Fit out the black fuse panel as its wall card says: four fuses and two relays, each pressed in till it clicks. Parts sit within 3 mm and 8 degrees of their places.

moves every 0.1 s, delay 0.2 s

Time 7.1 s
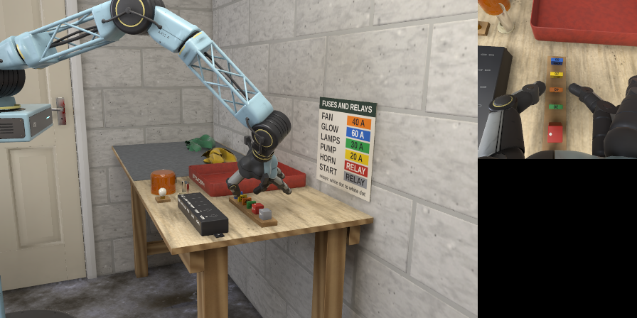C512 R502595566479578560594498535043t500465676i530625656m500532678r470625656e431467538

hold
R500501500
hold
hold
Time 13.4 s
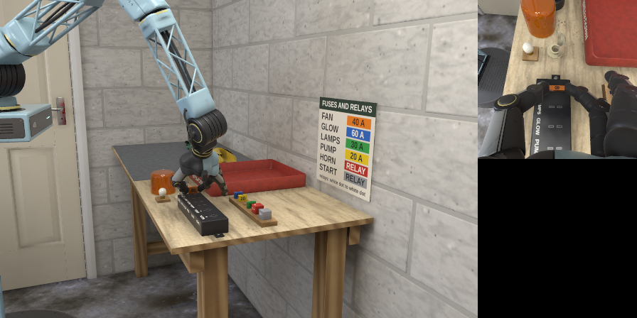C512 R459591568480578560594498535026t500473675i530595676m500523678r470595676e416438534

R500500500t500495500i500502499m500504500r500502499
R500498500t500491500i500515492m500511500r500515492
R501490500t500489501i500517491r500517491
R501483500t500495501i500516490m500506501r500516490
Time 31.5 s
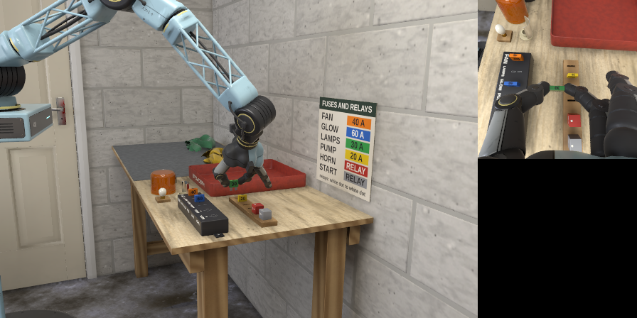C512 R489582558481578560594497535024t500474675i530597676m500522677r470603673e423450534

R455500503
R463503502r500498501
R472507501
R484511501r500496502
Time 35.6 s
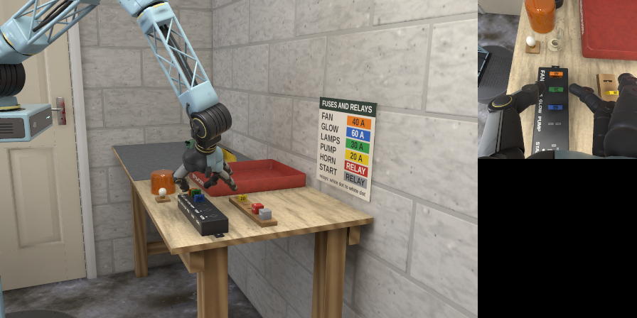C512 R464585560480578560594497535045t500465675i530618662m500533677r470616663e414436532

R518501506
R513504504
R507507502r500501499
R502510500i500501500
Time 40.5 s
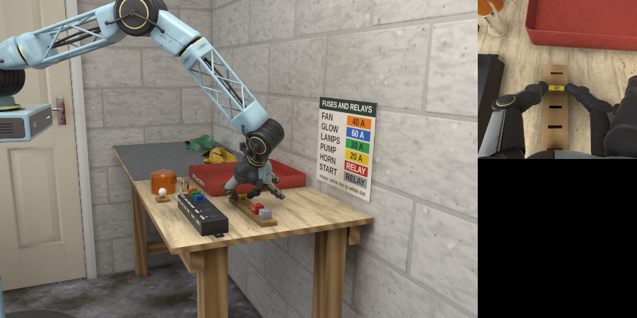C512 R499599574480578560594497535030t500471676i530625657m500524678r470622659e431465542

Rt500503499i500499501m500496499
Rt500505498i500495504m500491496r500500499
Rt500508497i500493506m500486494r500496503
Rt500509497i500493506r500492506
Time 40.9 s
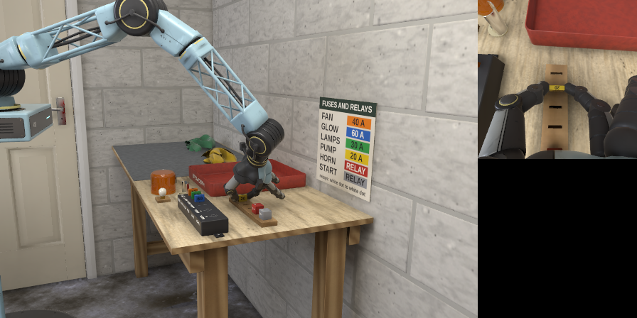C512 R499599574480578560594497535025t500473676i530624658m500522679r470621660e431465542

Rt500510497i500492506m500486495r500493505
Ri500492506r500496503
R500497500i500492506r500499501
R500494500i500492505
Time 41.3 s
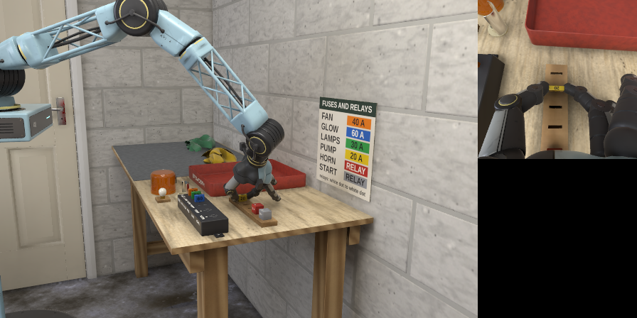C512 R499599574480578560594497535024t500473676i530616664m500521678r470608670e431465542

R499486499i500492505r500501499
R497478498i500492505
R491471491i500492505
R484469484r500497502
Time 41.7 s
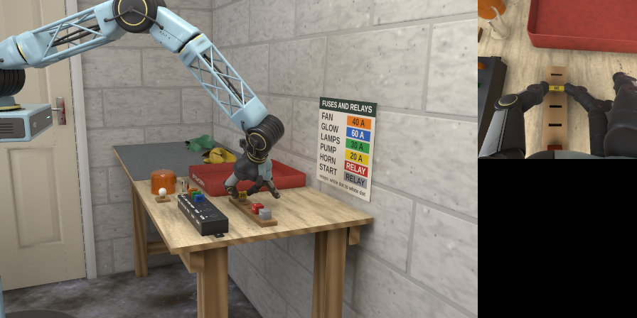C512 R498594574480578560594497535024t500474676i530605671m500521678r470608670e429461542

R476472474i500496502r500495503
R469478467
R465487462r500498501
R464494462i500499500r500498501
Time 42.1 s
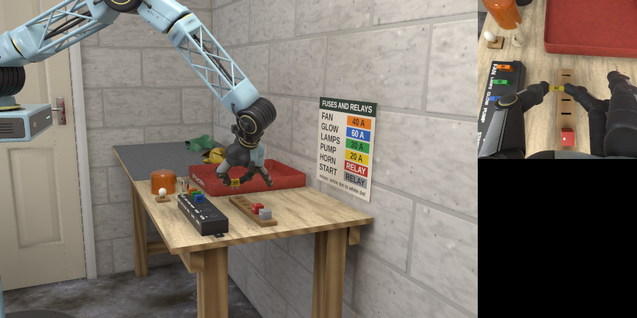C512 R489583564481578560594497535024t500474676i530599675m500521678r470604672e422447537

R466498464e486485485
R469500467i500498501r500498501e488488487
R475504474i500497501r500498501
R481507480
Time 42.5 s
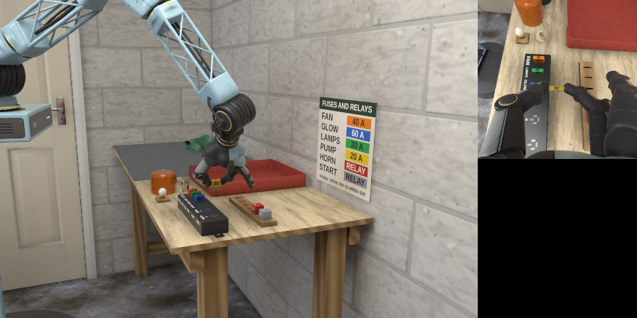C512 R477581551481578560594496535024t500474676i530598675m500521678r470603673e417441531

R488511488
R494512494
R498510498r500498501
R500506499499500500500
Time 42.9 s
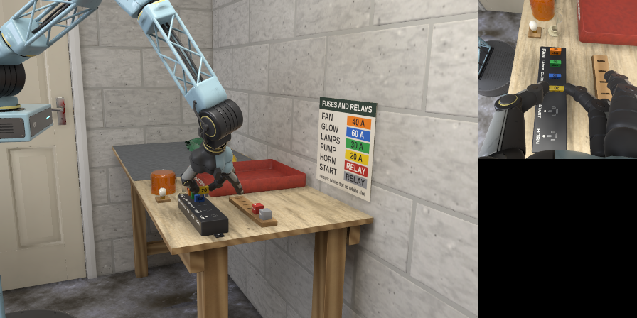C512 R469585543480577560594497535024t500474676i530595676m500521678r470601674e415441525

hold
hold
hold
hold
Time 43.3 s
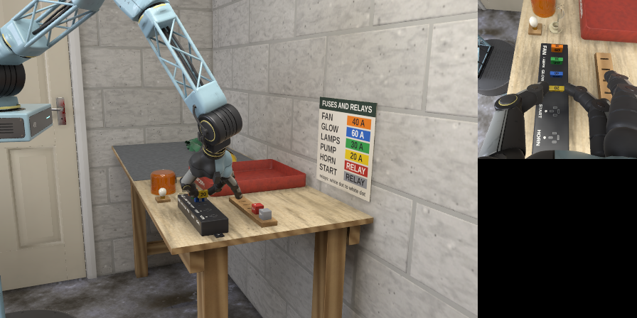C512 R469586543480578560594497535024t500474676i530595676m500521678r470600675e416442525

hold
R499503501t500516494i500504498m500477491r500501499
R499505502t500526489m500464482
R500506501t500529487i500502499m500459478r500500499
R500505501t500528488i500499500r500498501
R500505500i500498501r500496502
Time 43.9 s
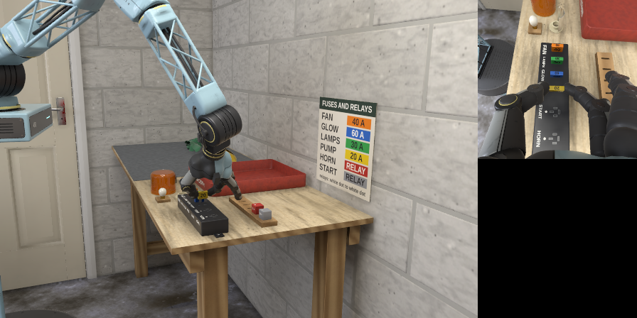C512 R469587543480578559594497535023t500474675i530597675m500521678r470600674e416443525

R500506500i500498501r500496502
R500507500
R500508500
R500507500
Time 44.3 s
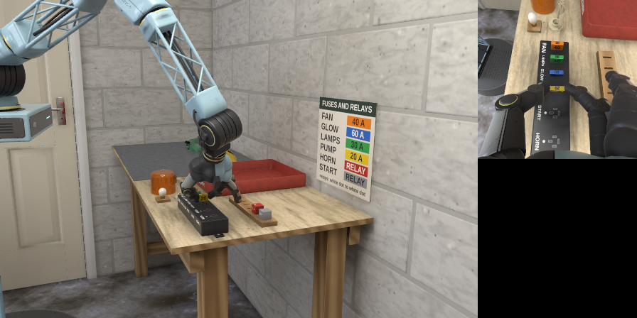C512 R469590543480578559594497535022t500475675i530596675m500521678r470597676e417444525

hold
hold
hold
hold
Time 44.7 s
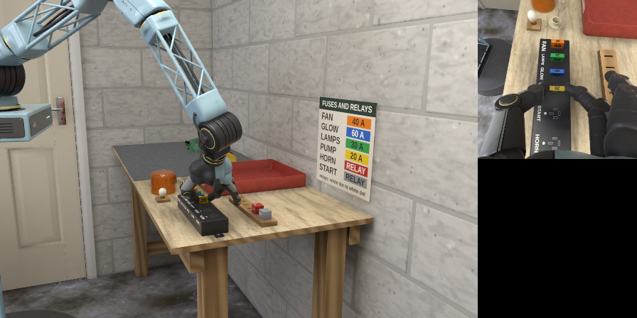C512 R469591543480578560594497535022t500475675i530595676m500521677r470596676e417445524

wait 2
R500502500t500514495m500478491
R500501500t500501500m500499500
Rt500499500m500501500
R500501501
Rt500499500
Rm500500499
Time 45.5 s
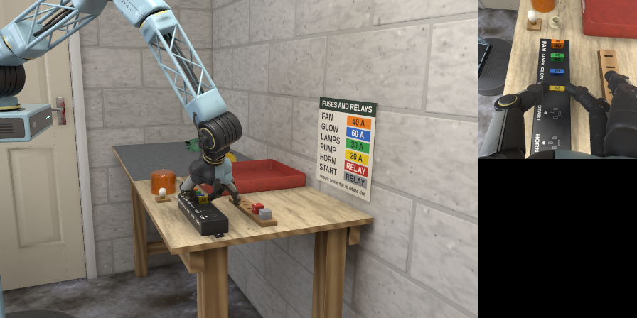C512 R469591543480578560594497535026t500473676i530595676m500523678r470596676e417445524

R500499500t500495500i500502499m500504500r500502499
R500498500t500490500i500515492m500511500r500515492
R501491500t500489500i500517491r500519489
R501484500t500495500i500516490m500506500r500519488
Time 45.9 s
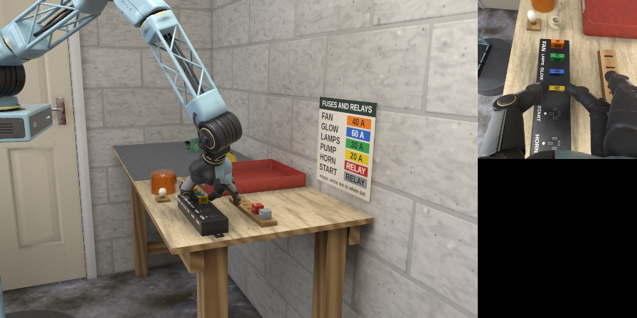C512 R469591543480578559594497535034t500469676i530599674m500527678r470599674e417445524

R504481501t500499500i500515489r500515489
R508484503t500502500i500513490r500511491
R515490505
R519495506i500505496r500504496
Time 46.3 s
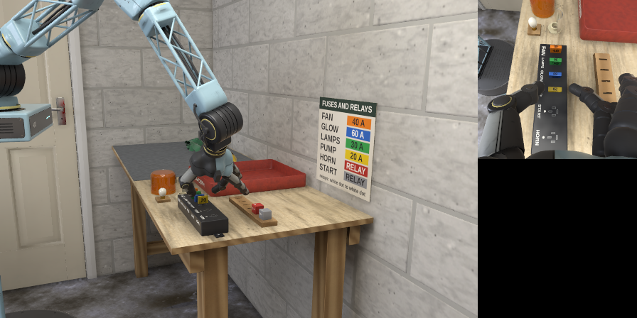C512 R471584544480578559594497535045t500464676i530619661m500533678r470620661e415441526

R517500506
R513504504
R506508501
R502510500r500501500
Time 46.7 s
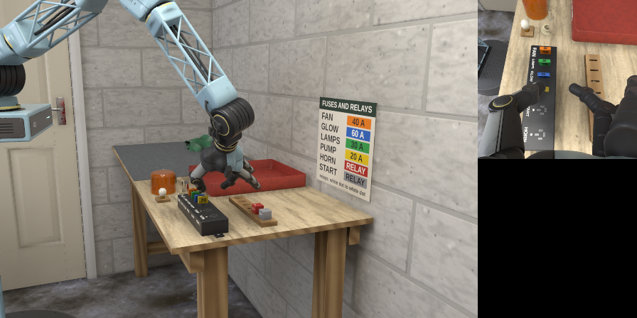C512 R477583546480578559594497535044t500465676i530624658m500533678r470624657e417443527

R500511500
R500512500
R500516501
R500518501
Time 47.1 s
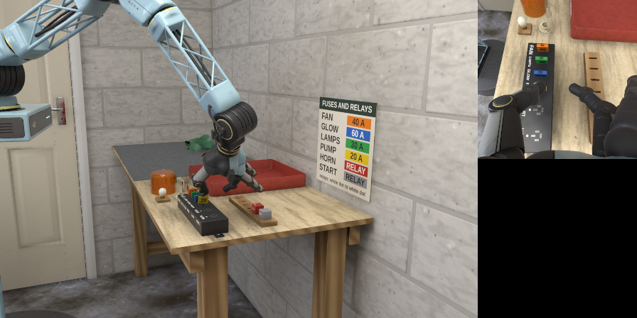C512 R478586546479578559594498535042t500467675i530624657m500533678r470625656e419447527

R499515501t500497502
hold
R500514501t500497503
hold
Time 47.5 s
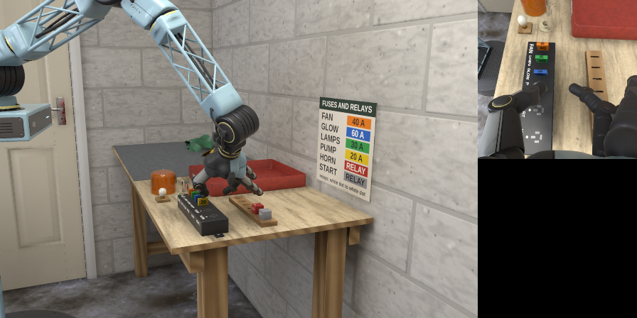C512 R478587546478577559594500535042t500467674i530624657m500533678r470625657e420449527

R500513501t500496503
R500507501t500496503
R500500501
R499497501t500496503
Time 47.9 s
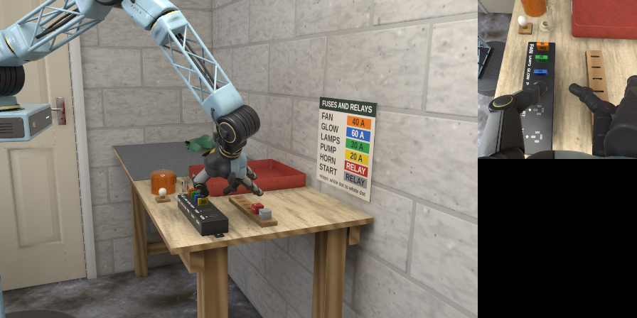C512 R478587546477577559594501535043t500467675i530624657m500533678r470625657e420449528

R501495501t500496502
R512491501e501499504
R527488500t500501499
R542492501t500502498
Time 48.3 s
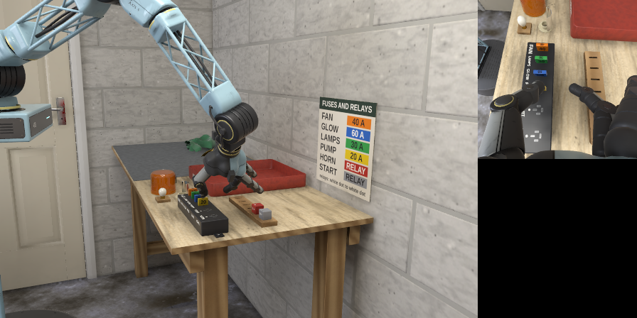C512 R479586546479578559594498535047t500463678i530624657m500533678r470625657e419447527

R551499500501499500500
R553508500
R548514500t500501499
R534517500
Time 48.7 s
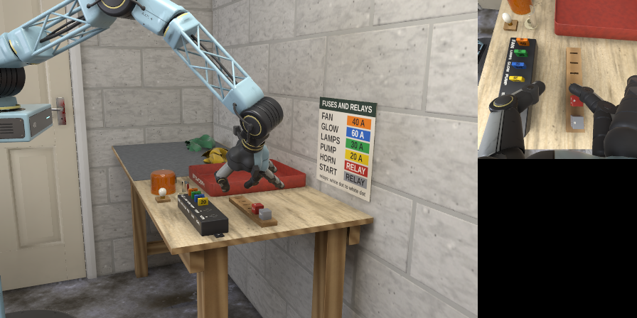C512 R500584546479577560593498536045t500465676i530624657m500533678r470625657e426460530

R520517500
R509513500
R503507500
R500503500
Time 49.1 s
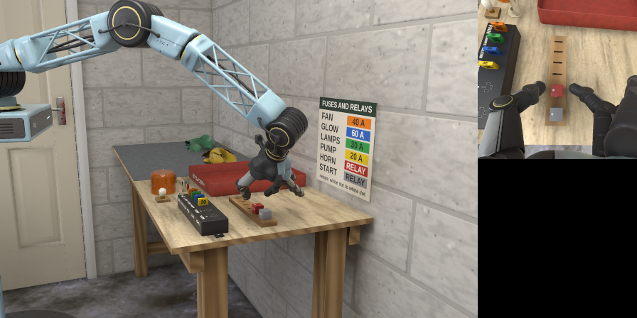C512 R510589546479577560593498536044t500465676i530624657m500533678r470625657e430473530

hold
hold
hold
hold
R500504500500501500500
